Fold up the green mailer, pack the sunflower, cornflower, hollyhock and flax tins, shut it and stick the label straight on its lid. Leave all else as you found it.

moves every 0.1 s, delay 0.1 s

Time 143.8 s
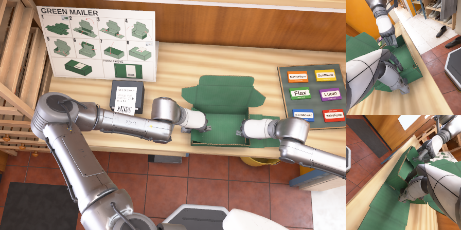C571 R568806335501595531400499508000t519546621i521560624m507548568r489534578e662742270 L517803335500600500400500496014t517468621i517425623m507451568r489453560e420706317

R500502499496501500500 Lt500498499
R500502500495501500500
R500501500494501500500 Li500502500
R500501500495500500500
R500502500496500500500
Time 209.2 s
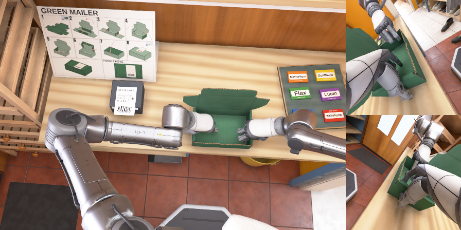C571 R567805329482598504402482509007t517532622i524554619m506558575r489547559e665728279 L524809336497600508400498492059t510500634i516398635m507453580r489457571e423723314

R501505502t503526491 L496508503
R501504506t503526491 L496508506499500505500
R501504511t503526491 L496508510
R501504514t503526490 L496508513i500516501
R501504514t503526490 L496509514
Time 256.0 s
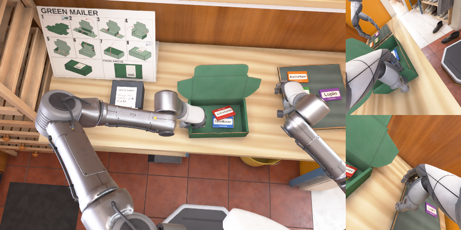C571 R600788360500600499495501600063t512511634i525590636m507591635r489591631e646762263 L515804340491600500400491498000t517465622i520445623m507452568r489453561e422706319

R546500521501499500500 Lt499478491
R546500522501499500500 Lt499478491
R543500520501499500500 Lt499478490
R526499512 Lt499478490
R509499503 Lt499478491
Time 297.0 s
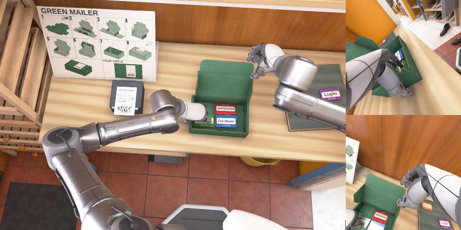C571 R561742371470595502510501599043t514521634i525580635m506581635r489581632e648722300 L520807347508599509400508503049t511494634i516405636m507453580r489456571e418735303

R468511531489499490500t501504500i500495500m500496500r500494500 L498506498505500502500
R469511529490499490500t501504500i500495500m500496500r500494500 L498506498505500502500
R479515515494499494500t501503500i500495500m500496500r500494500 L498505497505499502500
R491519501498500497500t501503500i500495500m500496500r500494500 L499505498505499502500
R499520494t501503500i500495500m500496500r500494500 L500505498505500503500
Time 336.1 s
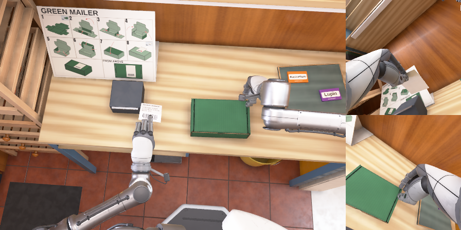C571 R563773354492598480505521598013t516536634i524565635m506566635r489566632e648713303 L480771336505537593497593463000t518455634i519444636m507452568r489454561e402757234

L550500499
L551501502
L552502504
L551501504
L551502504
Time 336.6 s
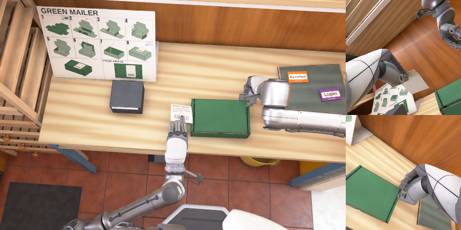C571 R563773354492598480505521598013t516536634i524565635m506566635r489566632e648714303 L507772336504537593498593463000t518455634i519444636m507452568r489454561e424774240

L550502504
L550501505e545515518
L550501505t503488496i501515494m500499500r500499499e545512518
L550502505t504488496e546510516
L543501503t504488496e540506513
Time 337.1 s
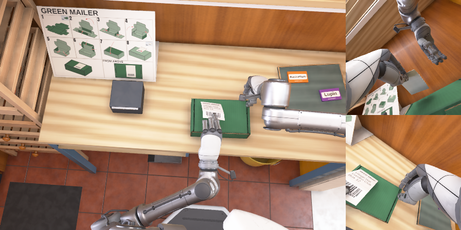C571 R563773354492598480505521598013t516536634i524565635m506566635r489566632e648714303 L535773339504537593498593463000t518455634i519444636m507452568r489454560e449784247

L523500501t504487495
Lt504487495
Lt504487495
Lt504488496
Lt504488496
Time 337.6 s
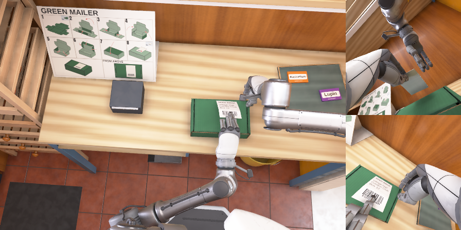C571 R563773354492598480505521598013t516536634i524565635m506566635r489566632e648713303 L546774340505537593497593463000t518455634i518444636m507451568r489453560e460785250

Lt504488496
Lt504487495
L498500499t504487495
Lt504487495
Lt504488495
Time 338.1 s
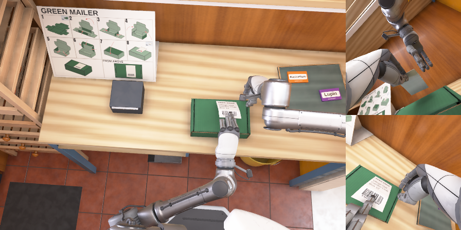C571 R563773354492598480505521598013t516536634i524565635m506566635r489566632e648713303 L546774340505537593497593463000t518455634i518444636m507451568r489453560e459785250

Lt504488496
L500499499500500499500
L498504502500500496500
L496510504500500493500
L497514503499500495500
L499515499497500498500
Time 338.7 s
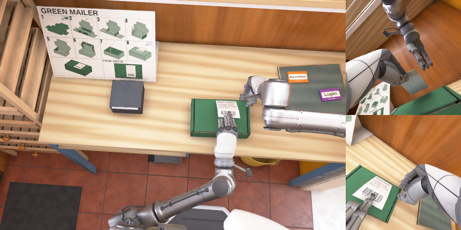C571 R563773354492598480505521598013t516536634i524565635m506566635r489566632e648713303 L546776341507537593502593462000t518456634i518444635m507451568r489453560e459785250

L499516495493500500500
L499517492489501500500
L499516493486501500500
L499515496484501501500
L499509498488501500500
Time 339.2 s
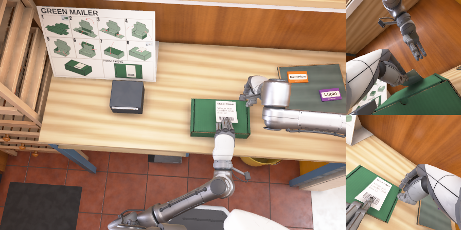C571 R563773354492598480505521598013t516536634i524565635m506566635r489566632e648713303 L545786339508551586503586449000t518456634i518444635m507451568r489453560e459786246

R498500500 L499503499
R484506508497500500500
R467513518494500500500
R464517514494500500500
R472518501496500500500
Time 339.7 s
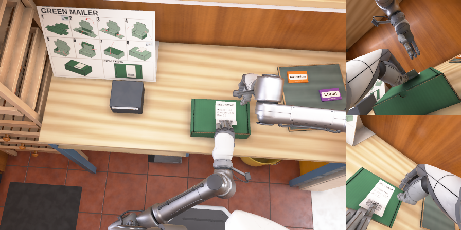C571 R557776358491596475505525597013t516536634i524565635m506566635r489566632e641715308 L545789338508560580502580440000t518456634i518444635m507451568r489453560e459786246

R480517491498500500500
R484517488499500500500e486510503
R488517490
R492516493
R496516496500500500500
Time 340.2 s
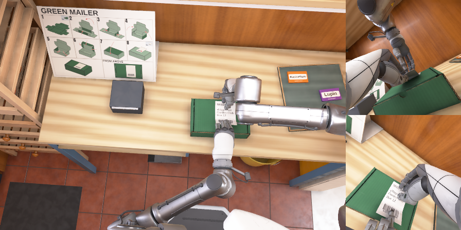C571 R545786356492595470505530595013t516536634i524565635m506566635r489566632e631721311 L545789338509560580503580440000t518456634i518444635m507451568r489453560e459786246

R499515497
R500513498
R500510498
R500510497499500500500i501502501
Ri501504502m500504502
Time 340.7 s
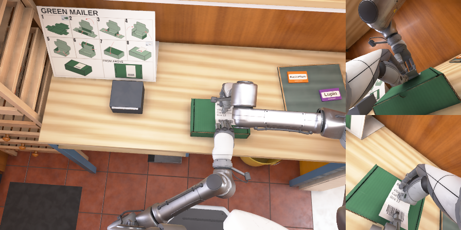C571 R544792356491595471505530595010t516536634i524563634m506563634r489566631e629725310 L545789338509560580503580440000t518456634i518444635m507451568r489453560e459786246

Ri501505502
Ri501507503m500506503
Ri501508503m501507503r500503501 Lt502489496i502512495
Ri502509503m501508503 Lt501495498i501505498
Ri502510503m501509503 Lt500501500i500499500
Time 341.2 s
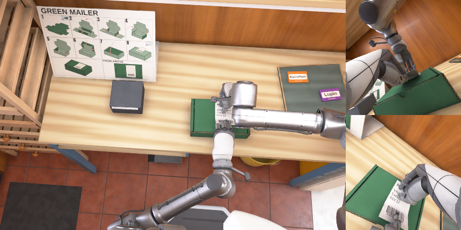C571 R544792356491595471505530595009t516536634i524561634m506562634r489565631e629726310 L545789338509560580503580440000t518456634i518444635m507451568r489453560e459786246

Ri502511503m501509504r499503501 L500499499
Ri502511503m500510504 Lt500501500i500499500
Ri502512503 Lt500501500i500499500
Ri502513503m500510504 Lt500502500i500498500
Rm500511504 Lt499507500i499493500m500500502r500501502
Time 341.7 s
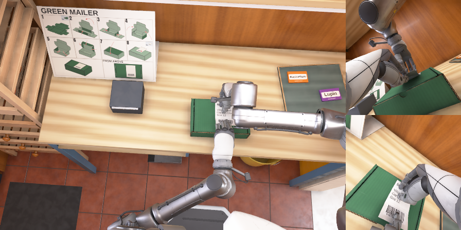C571 R544792356491595471505530595011t516536634i524562634m506563634r488566631e629725310 L545789338509560580503580440000t517458634i518443636m507451568r489453560e459786246

Ri503514504m500511505 Lt499510500i499492500m500502504r500503506
Ri503514504r500502500 L499499500t498510500m500502508r500503508
Ri503515504m501512505 L499499500t499507500m500501504r500502507
Ri503516504r501502500 Lm500502505r500500505
Lm500501504r500500504
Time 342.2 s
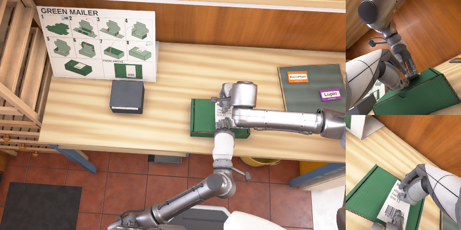C571 R544792356491595471505530595011t516536634i524562634m506564634r488567631e629725310 L545789338509560580503580440008t516468634i517435636m507453574r489456567e459786246

Ri503517504m500513505r501500501
Lt500500501m500500502
Ri503518503m500513505r500499500 L499498497t500499500m500499502
Rm500513505 L499499496t500498500
Ri504519503m500514505r499499500 L499500492
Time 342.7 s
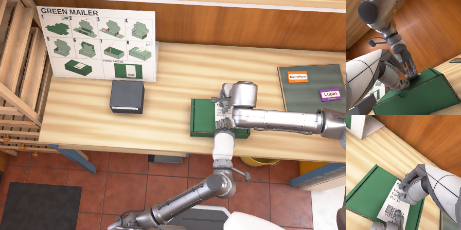C571 R544792355491595471505530595011t516536634i524563635m506564634r489567632e629725310 L545788338509559580503580440008t515469635i517434636m507454579r489456571e459786246

Ri504519504m501514506 L499500486t500499500
Ri504519504m501515506 L499499481t500499500
L500499478e496501489
Ri503521504 L500500476
Ri503521504m501517506 L499501478t500499500
